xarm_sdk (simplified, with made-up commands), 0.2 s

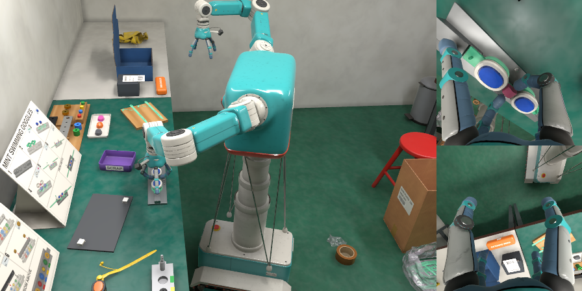R 345 -420 255, -1 0 -100, 69 72 -1, 126, tips 0 -73 123, 72 0 123, 0 72 123, -72 0 123. L 355 328 24, -2 0 -100, 95 32 -2, 23, tips 0 18 111, 95 0 110, 0 -18 111, -93 0 111. Base. Camera -75 1558 1043, 13 -82 -55, -98 -19 4
right.set_servo_cartesian([345.3, -419.6, 254.6, -179.6, -0.5, 136.0])
right.set_gripper_position(850)
right.move_thumb(0.0, -72.6, 123.2)
right.move_index(72.4, 0.0, 123.3)
right.move_middle(0.0, 72.4, 123.3)
right.move_ring(-72.4, 0.0, 123.3)
left.set_servo_cartesian([355.3, 328.1, 24.0, -179.1, -0.4, 108.6])
left.set_gripper_position(156)
left.move_thumb(0.0, 18.3, 110.8)
left.move_index(94.5, 0.0, 110.1)
left.move_middle(0.0, -18.2, 111.2)
left.move_ring(-93.0, 0.0, 111.4)
base.move(0.0, 0.0, 0.0)

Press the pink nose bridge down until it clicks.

right.set_servo_cartesian([345.2, -419.6, 254.6, -179.6, -0.5, 136.0])
left.set_servo_cartesian([355.2, 328.6, 23.9, -179.1, -0.4, 108.6])
left.set_gripper_position(164)
left.move_thumb(0.0, 19.4, 110.8)
left.move_index(96.2, 0.0, 108.5)
left.move_middle(0.0, -18.7, 111.2)
left.move_ring(-96.0, 0.0, 109.3)
base.move(0.1, 0.0, 0.0)
